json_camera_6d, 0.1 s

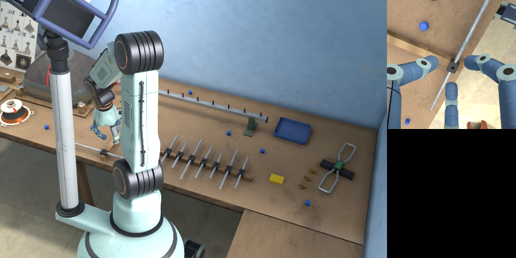R -295 25 1569, 3 69 72, -47 65 -60, 38, tips 0 -27 147, 23 13 147, -23 13 147. Base. Camera 1915, 0 -74 -68
{"arm": {"position": [-0.295, 0.025, 1.569], "rotation": [0.880, 0.325, -0.346, -0.474, 0.647, -0.598], "gripper": 0.038, "thumb": [0.000, -0.027, 0.147], "index": [0.023, 0.013, 0.147], "middle": [-0.023, 0.013, 0.147]}, "base": [0.000, 0.000, 0.000]}

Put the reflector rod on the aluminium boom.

{"arm": {"position": [-0.330, 0.045, 1.581], "rotation": [0.911, 0.288, -0.294, -0.412, 0.665, -0.623], "gripper": 0.038, "thumb": [0.000, -0.027, 0.147], "index": [0.024, 0.014, 0.147], "middle": [-0.024, 0.014, 0.147]}, "base": [0.000, 0.000, 0.000]}
